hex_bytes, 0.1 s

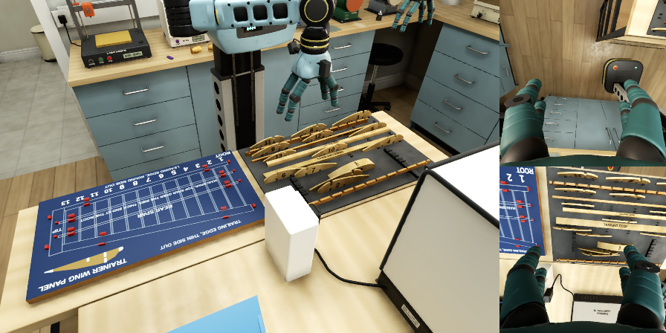R 128 389 664, 0 100 0, 89 0 46, 112, tips 19 -66 131, 19 66 131, -19 66 131, -19 -66 131. L 568 372 1178, 0 100 0, -89 0 -46, 112, tips 19 66 131, 19 -66 131, -19 -66 131, -19 66 131. Base. Camera 1482, -2 66 75, 100 3 0

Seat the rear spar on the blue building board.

8038067FD8008008000008008008008008008008008008008008008007FD7FB8018008008000008008008008008008008008008008008008009028C384F
